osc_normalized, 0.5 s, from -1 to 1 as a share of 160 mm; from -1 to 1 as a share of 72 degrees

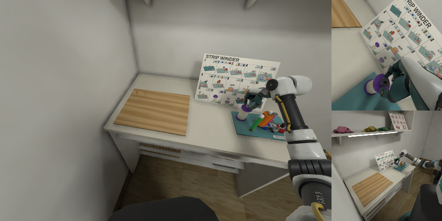R 531 -531 118, -1 -1 -100, 100 9 -1, 16, tips 14 25 124, 15 69 126, 6 44 74, -10 40 64, -21 39 58. Base. Head -8 43. Camera 100 -18 598, 68 -10 -72, -14 -99 0

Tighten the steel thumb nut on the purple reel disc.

[0.006, -0.005, -0.017, -0.001, 0.002, 0.487, 0.67, 0.000, 0.000, 0.000, 0.000, 0.000, 0.000, 0.000, 0.000, 0.000, 0.000, 0.000, 0.009, -0.003, 0.002, 0.006, 0.000, 0.000, 0.000, 0.000, 0.000]
